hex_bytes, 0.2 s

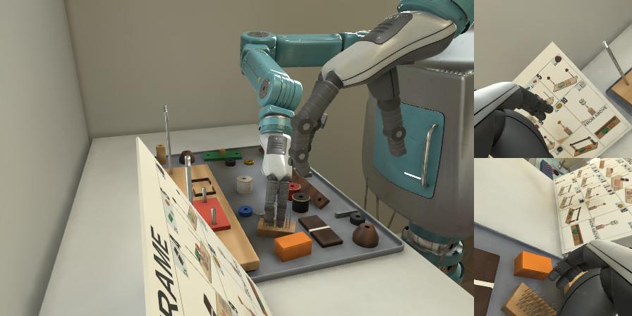R 75 325 561, 0 100 0, -20 0 -98, 62, tips 15 8 124, 21 86 126, 4 85 125. L 117 128 336, 0 100 0, 96 0 28, 96, tips 15 12 123, 21 -106 124, 4 -106 125. Base. Camera 384, 0 37 93, 100 1 0

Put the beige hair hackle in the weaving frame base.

80080080080080080074A8018278008007D18008007E3801800800800800800800000800800800800800800800800800800800800
